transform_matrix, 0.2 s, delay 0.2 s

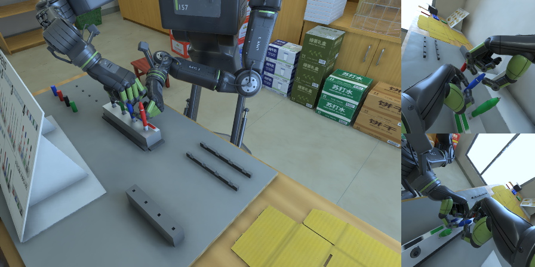R 468 -82 942, -3 2 -100, -16 99 2, 7, tips 18 31 107, 18 63 108, 7 44 74, -10 40 66, -21 39 60. L 470 -84 898, 78 -48 -39, -52 -85 0, 1, tips 18 -35 106, 19 -56 108, 7 -45 62, -11 -43 56, -22 -41 51. Base. Camera 981 314 1361, -71 -26 -66, -32 95 -3
right matrix: -0.986 -0.160 -0.035 0.468 -0.161 0.987 0.018 -0.082 0.032 0.023 -0.999 0.942; gripper: 0.007; thumb: 0.018 0.031 0.107; index: 0.018 0.063 0.108; middle: 0.007 0.044 0.074; ring: -0.010 0.040 0.066; little: -0.021 0.039 0.060
left matrix: 0.332 -0.524 0.784 0.470 -0.207 -0.852 -0.482 -0.084 0.920 -0.002 -0.391 0.898; gripper: 0.001; thumb: 0.018 -0.035 0.106; index: 0.019 -0.056 0.108; middle: 0.007 -0.045 0.062; ring: -0.011 -0.043 0.056; little: -0.022 -0.041 0.051
base: 0.000 0.000 0.000

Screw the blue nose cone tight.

right matrix: -0.512 -0.858 -0.037 0.465 -0.859 0.511 0.022 -0.080 0.000 0.043 -0.999 0.942; gripper: 0.001; thumb: 0.018 0.034 0.106; index: 0.018 0.058 0.108; middle: 0.007 0.044 0.073; ring: -0.010 0.040 0.065
left matrix: 0.333 -0.524 0.784 0.470 -0.206 -0.851 -0.482 -0.085 0.920 -0.001 -0.391 0.898; gripper: 0.000; thumb: 0.019 -0.045 0.101; index: 0.022 -0.044 0.099; little: -0.021 -0.041 0.052
